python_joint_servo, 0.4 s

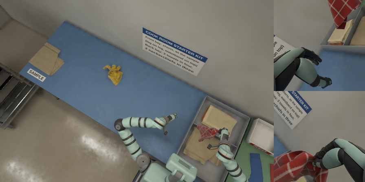R joints 155 65 -75 89 118 -102 83, 557 -104 422, 37 6 -93, 91 16 37, 0, tips 13 31 105, 18 44 106, 4 44 107. L joints 119 95 -59 124 119 -84 66, 508 196 223, 16 -7 -99, -91 39 -17, 48, tips 13 -9 105, 18 -70 105, 4 -70 105. Torso joints 88. Base. Camera 124 222 1707, 28 20 -94, 54 -84 -2
right.servo_j([2.698, 1.133, -1.308, 1.552, 2.066, -1.777, 1.442])
right.gripper.move(0.000)
right.move_thumb(0.013, 0.031, 0.105)
right.move_index(0.018, 0.044, 0.106)
right.move_middle(0.004, 0.044, 0.107)
left.servo_j([2.085, 1.656, -1.024, 2.169, 2.080, -1.462, 1.154])
left.gripper.move(0.048)
left.move_thumb(0.013, -0.009, 0.105)
left.move_index(0.018, -0.070, 0.105)
left.move_middle(0.004, -0.070, 0.105)
torso.move(0.088)
base.move(0.000, 0.000, 0.000)

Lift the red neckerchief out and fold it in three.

right.servo_j([2.699, 1.132, -1.308, 1.551, 2.066, -1.778, 1.443])
right.move_thumb(0.018, 0.069, 0.083)
right.move_index(0.015, 0.018, 0.092)
right.move_middle(0.004, 0.028, 0.097)
left.servo_j([2.085, 1.659, -1.024, 2.170, 2.081, -1.461, 1.153])
left.gripper.move(0.049)
base.move(-0.014, 0.094, 0.001)
